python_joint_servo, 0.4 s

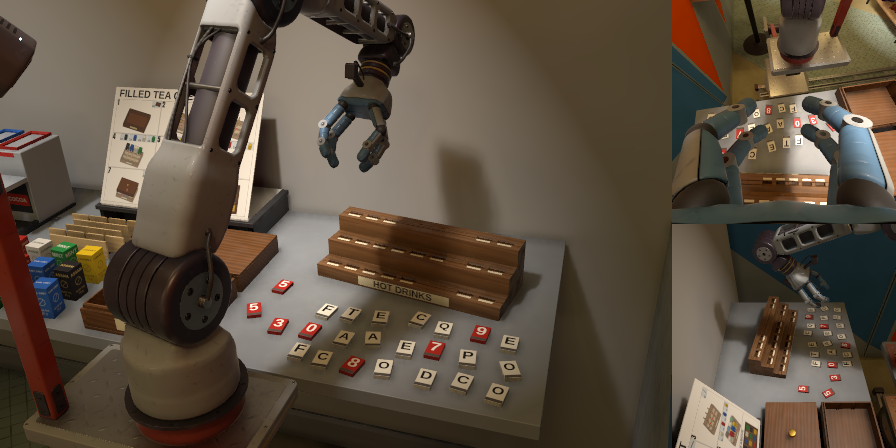R joints 14 28 88 -5 111 -96, 685 -116 1107, -73 10 -67, 14 99 0, 50, tips 18 -38 147, 18 28 147, -18 28 147, -18 -28 147. Torso joints 374. Base. Camera -333 -499 1510, 83 34 -44, 35 -94 -6
arm.servo_j([0.241, 0.496, 1.539, -0.083, 1.938, -1.667])
arm.gripper.move(0.050)
arm.move_thumb(0.018, -0.038, 0.147)
arm.move_index(0.018, 0.028, 0.147)
arm.move_middle(-0.018, 0.028, 0.147)
arm.move_ring(-0.018, -0.028, 0.147)
torso.move(0.374)
base.move(0.000, 0.000, 0.000)

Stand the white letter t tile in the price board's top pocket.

arm.gripper.move(0.030)
arm.move_thumb(0.018, -0.024, 0.145)
arm.move_index(0.018, 0.013, 0.143)
arm.move_middle(-0.018, 0.013, 0.143)
arm.move_ring(-0.018, -0.013, 0.143)
